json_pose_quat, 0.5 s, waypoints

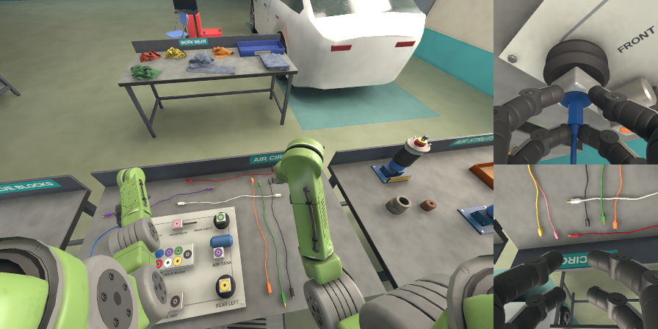R 465 -126 385, 47 -7 -88, 1 100 -8, 19, tips 18 -18 147, 18 18 147, -18 17 147, -18 -17 147. L 375 538 104, -43 32 -85, -58 -82 -1, 20, tips 18 18 147, 18 -18 147, -18 -10 144, -18 9 143. Base. Camera 104 -1 890, 63 2 -78, 3 -100 0
{"right": {"position": [0.465, -0.126, 0.385], "rotation": [0.241, -0.007, 0.970, -0.039], "gripper": 0.019, "thumb": [0.018, -0.018, 0.147], "index": [0.018, 0.018, 0.147], "middle": [-0.018, 0.017, 0.147], "ring": [-0.018, -0.017, 0.147]}, "left": {"position": [0.375, 0.538, 0.104], "rotation": [0.089, -0.916, 0.290, 0.262], "gripper": 0.020, "thumb": [0.018, 0.018, 0.147], "index": [0.018, -0.018, 0.147], "middle": [-0.018, -0.010, 0.144], "ring": [-0.018, 0.009, 0.143]}, "base": [0.000, 0.000, 0.000]}

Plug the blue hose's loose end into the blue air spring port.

{"right": {"position": [0.468, -0.122, 0.384], "rotation": [0.239, -0.003, 0.970, -0.044], "gripper": 0.020, "thumb": [0.018, -0.018, 0.146]}, "left": {"position": [0.376, 0.536, 0.104], "rotation": [0.081, -0.918, 0.290, 0.256], "middle": [-0.018, 0.003, 0.142], "ring": [-0.018, -0.003, 0.142]}, "base": [0.000, 0.001, 0.000]}
